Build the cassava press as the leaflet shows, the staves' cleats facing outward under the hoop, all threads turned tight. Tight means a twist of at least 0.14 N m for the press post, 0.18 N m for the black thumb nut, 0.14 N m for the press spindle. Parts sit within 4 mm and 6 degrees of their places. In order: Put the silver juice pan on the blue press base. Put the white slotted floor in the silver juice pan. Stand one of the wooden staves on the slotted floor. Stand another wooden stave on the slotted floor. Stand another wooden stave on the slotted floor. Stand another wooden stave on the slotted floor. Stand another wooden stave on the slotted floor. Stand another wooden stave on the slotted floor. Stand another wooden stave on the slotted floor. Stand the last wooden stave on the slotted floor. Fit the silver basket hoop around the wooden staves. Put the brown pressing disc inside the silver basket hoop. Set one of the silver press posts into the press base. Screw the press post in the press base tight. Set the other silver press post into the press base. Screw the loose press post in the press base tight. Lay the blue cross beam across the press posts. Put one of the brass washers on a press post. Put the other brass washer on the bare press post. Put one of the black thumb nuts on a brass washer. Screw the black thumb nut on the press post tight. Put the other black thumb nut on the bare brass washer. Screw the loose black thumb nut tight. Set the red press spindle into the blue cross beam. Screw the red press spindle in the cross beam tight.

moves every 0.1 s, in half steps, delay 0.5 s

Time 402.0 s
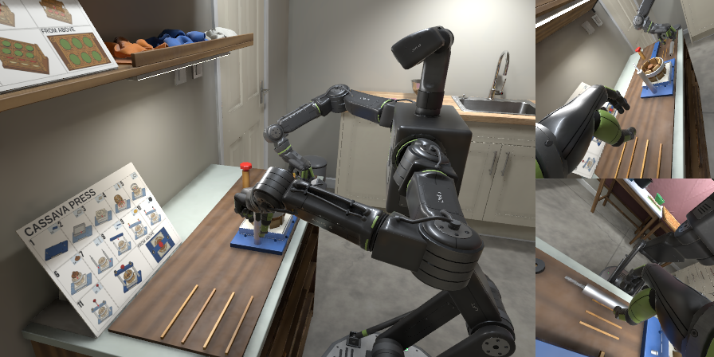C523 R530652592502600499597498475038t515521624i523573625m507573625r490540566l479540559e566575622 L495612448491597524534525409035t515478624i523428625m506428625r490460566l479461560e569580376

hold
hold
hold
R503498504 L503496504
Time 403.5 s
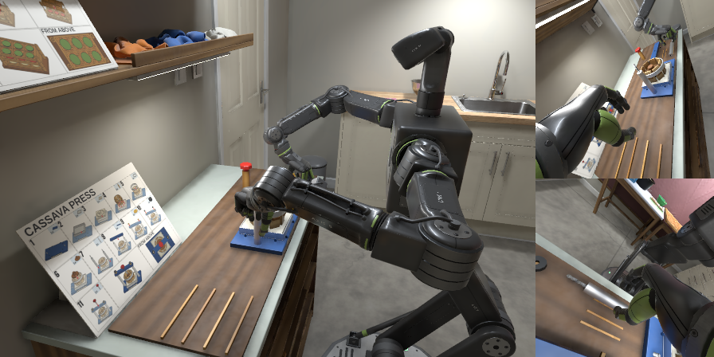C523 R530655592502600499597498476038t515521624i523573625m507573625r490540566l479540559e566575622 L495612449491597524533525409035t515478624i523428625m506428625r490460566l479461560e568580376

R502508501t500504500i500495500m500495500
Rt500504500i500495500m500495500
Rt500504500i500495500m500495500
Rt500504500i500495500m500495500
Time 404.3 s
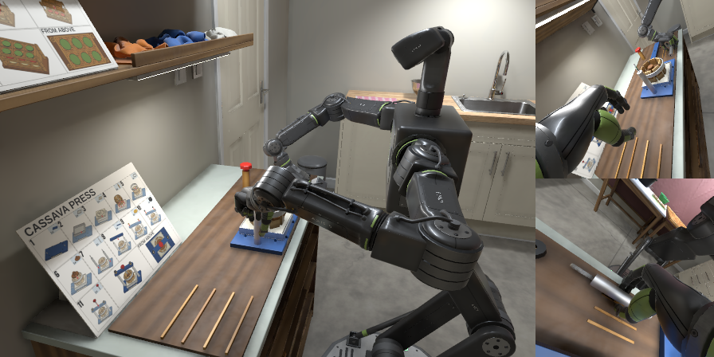C523 R530665592502600499597498476025t515526624i523566626m507566626r490540566l479540559e564582620 L495612449491597524533525409035t515478624i523428625m506428625r490460566l479461560e568580376

Rt503532486i497479493m499480492l501500497
R504496502r500500497e498492499 L504496505t500502500i500497500m500498500
R502480501t503532486r500500497l501501498 L513486523498504499500
R501458498l500500498 L523476546496510500500
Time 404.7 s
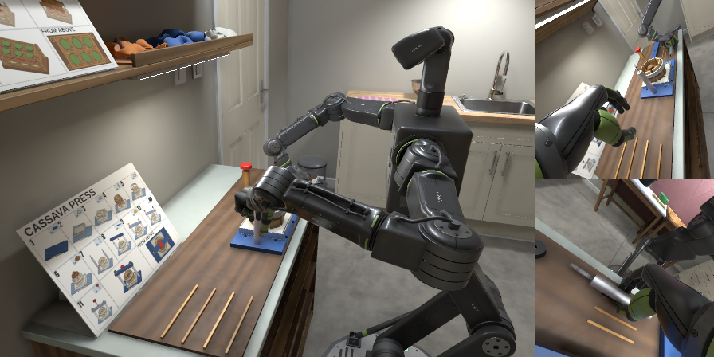C523 R530665592502600499597498476023t515529625i524567626m507567625r490540566l479540559e564582620 L495612449491597524533525409035t515478624i523428625m506428625r490460566l479461560e568580376

R504434493501506498500t504533485r500500497l500500498 L533466567493516501500
R505414487502514496500m499483493r500500497l500500498e508462506 L540460582493520501500
R502400479504522493500e506452501 L542456588493520501500
R500396470505528491500r500501498l500501498e502452496 L542456588491520500500
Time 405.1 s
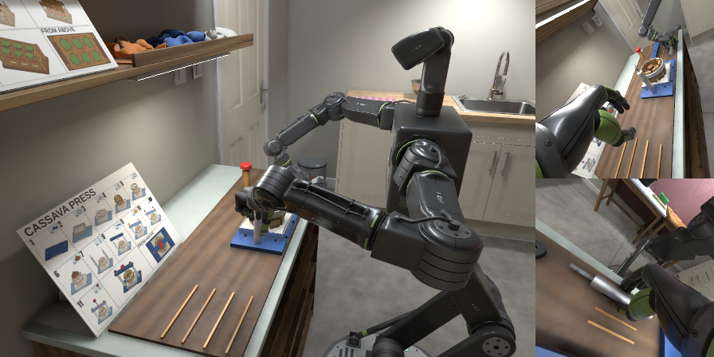C523 R530665592502600499597498476019t515530624i523564625m507564625r490540563l479540556e564582620 L495612449491597524533525409037t515479624i523427625m506427625r490460566l479461560e568580376

R501396464506534489500e502462496 L543458586491520500500
R500396462507538488500e501458494 L542454588493520501500
R500412453507546483500r499501499l500501499e497464489 L542458588494520499500
R498426443508552481500e493470487 L542458588492520498500
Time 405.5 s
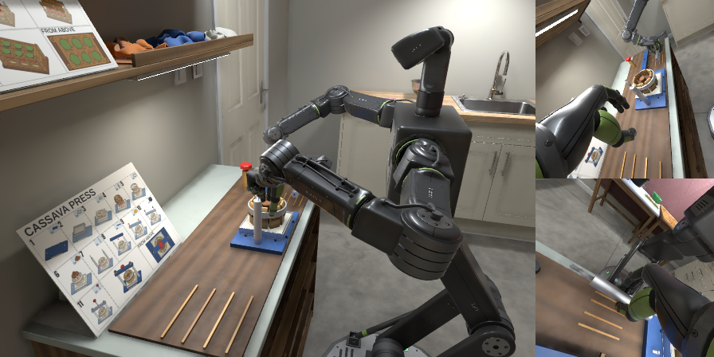C523 R530647589504600501594496467019t516530624i523563625m507563625r490540559l479540553e566572622 L503603467494598519520520404039t515480624i523425625m506426625r490460566l479461560e558576379

R498450440510556476500e488482485 L542458588491520500500
R497472437510556469500t503533485r500501499 L542456588493520501500
R496490439508554463500e477526488 L543458586494520499500e446444582
R496498439505552460500e480552494 L542456588494520499500e452440588
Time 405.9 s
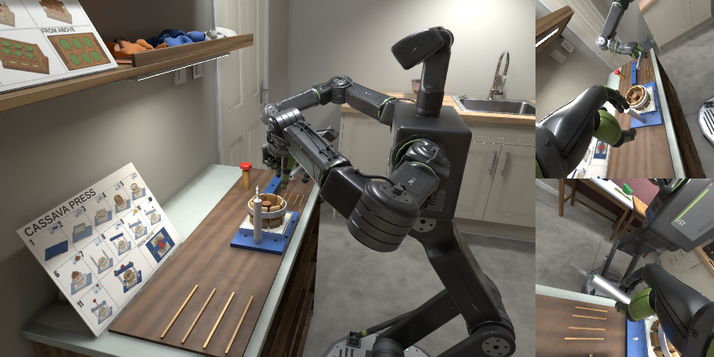C523 R530628582513599504583491445019t516530624i523563625m507563625r490541558l478541552e566566621 L511595483496599514507514401039t515480624i523425625m506426625r490460566l479461560e547570385

R498502440504548457500e483566498 L542458588493520501500e458446593
R497502442503548456500e488570498 L541462585493520501500e464452594
R498502440502546454500e490568497 L537476571494516499500
R498504440503544452500e492574494 L528494553496512500500
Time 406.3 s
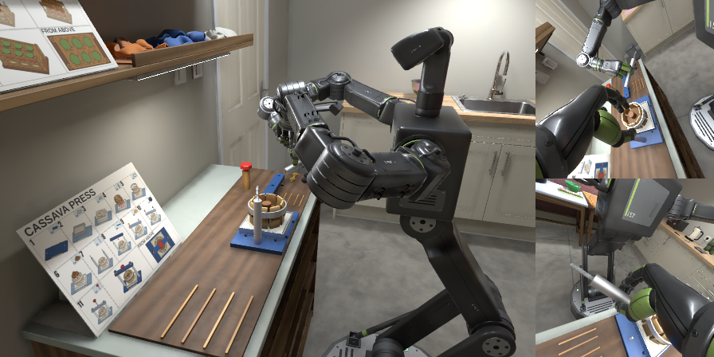C523 R530619569534594502552483416019t516530624i523563625m507563625r490542557l478542551e564562618 L519587501499600508492508401039t515480624i523425625m506426625r490460566l479461560e532559400

R497506437503536447500e490580485 L517512527
R496506439500532444500e490576481 L505522507
R497512437498528440500e494584477 L500524496
R500508436498526440500e501586476 L502510496
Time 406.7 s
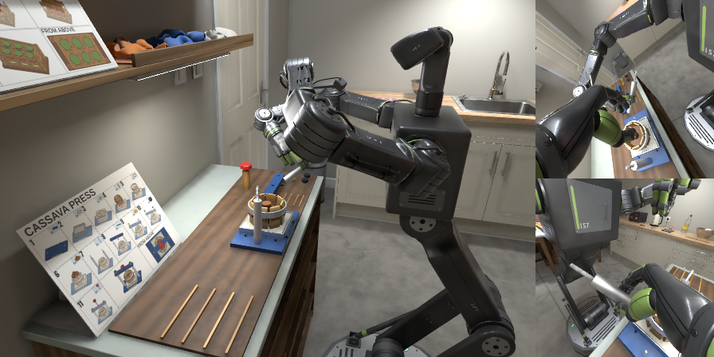C523 R530619556560579488513476404019t515530624i523563625m507563625r490542556l478542551e560574617 L528579520499600502478502403039t515480624i523425625m506426625r490460566l479461560e523547420

R501508437498524440500e510586476 L503504499
R502504445497524442500e517580480
R503498456497518453500e520566483
R502496470499512468500e515546488
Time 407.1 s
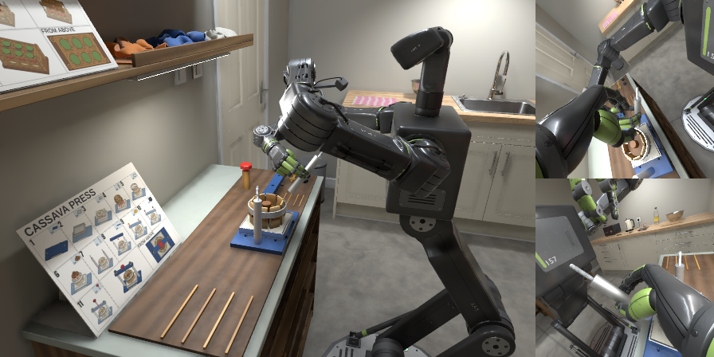C523 R529620542582550471478480404019t515530624i523563625m507563625r490542556l478542551e559590615 L530582525500600500474500403039t515480624i523425625m506426625r490460566l479461560e520545428

R503496481499508481500e510526494
R503498490500506491500e506516497
R503498495500502496500e505514494
Re504512493
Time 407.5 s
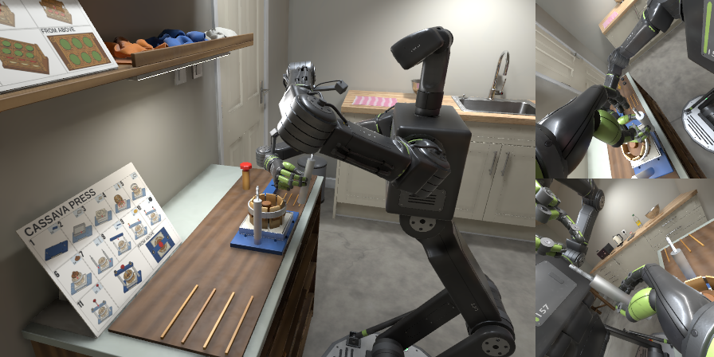C523 R529620529589512456456493410019t515530624i523563625m507563625r490542556l478542551e561608610 L530583525500600501474500403039t515480624i523425625m506426625r490460566l479461560e520545428

hold
hold
hold
hold
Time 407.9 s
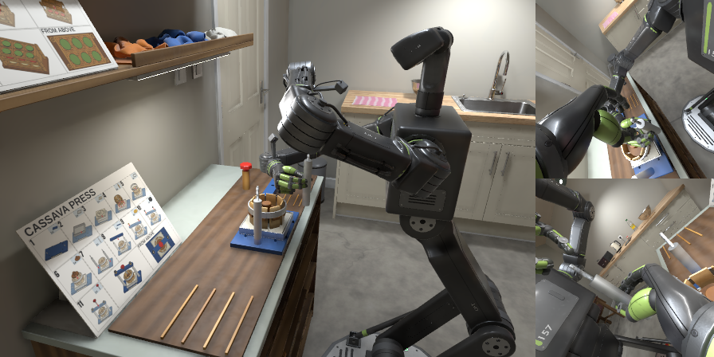C523 R529619525587501451451499413019t515530624i523563625m507563625r490542556l478542551e563615608 L530583525500600501474500403039t515480624i523425625m506426625r490460566l479461560e520545428

hold
R501496498 L502500496
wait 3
R503498499 L504510502i500499500
L504524505497502501500t500495499i500501500m500502499r500500499l500500499
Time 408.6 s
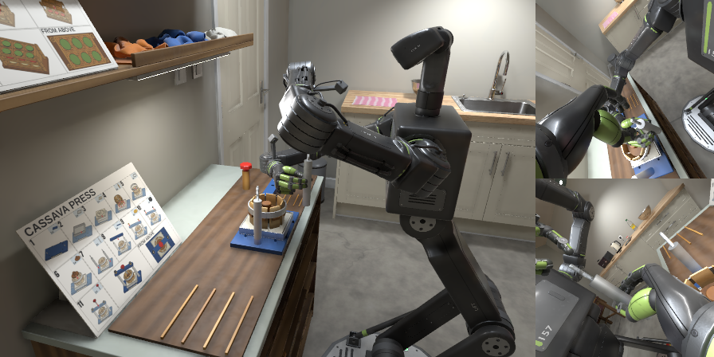C523 R529619525587500451451499413019t515530624i523563625m507563625r490542556l478542551e564616608 L530583525500600501474500403039t515480624i523425625m506426625r490460566l479461560e520545427

L503538504t500498500i500503500m500503500r500499500l500500499
L501548503t500494499i500502500m500503499r500500499
L502554501t501488498i500505500m500506499r500500497l500499498
L503554499t500499500i500501500m500501500r499500500l500500501
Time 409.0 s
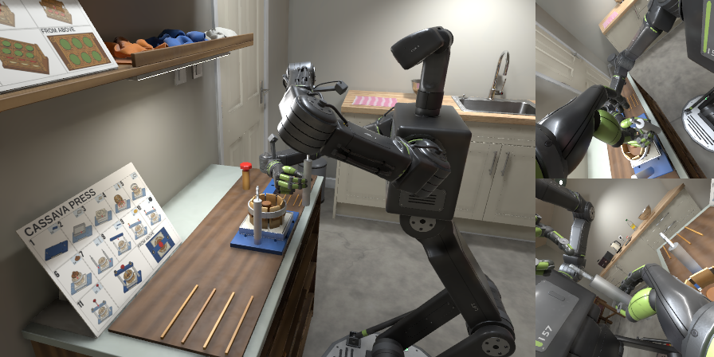C523 R529619525587500451451499413019t515530624i523563625m507563625r490542556l478542551e564616607 L530584525499600501474501403039t515480624i523425625m506426625r490460566l479461560e520546427

L503546499t500495500i500504500m500503500r500500499l500500499e496514500
L503534499t499501501i500503500m500503501r500500502l500500502
L503520499t499504501
Rt506534485i498484494r500501499 L503510499i500503501m500504501
